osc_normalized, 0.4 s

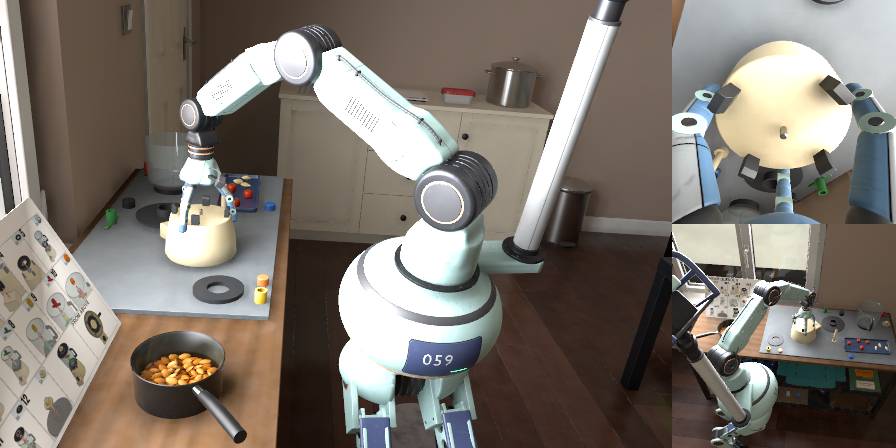R -471 -451 111, 1 -1 -100, -1 -100 1, 139, tips 0 -80 147, 69 38 147, -65 37 148. Base. Camera 912 -442 694, -90 21 -39, 20 98 9

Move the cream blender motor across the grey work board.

[-0.248, 0.384, 0.036, -0.007, 0.003, 0.184, -0.75, 0.000, 0.000, 0.000, 0.000, 0.000, 0.000, 0.000, 0.000, 0.000, 0.000, 0.000, 0.000]
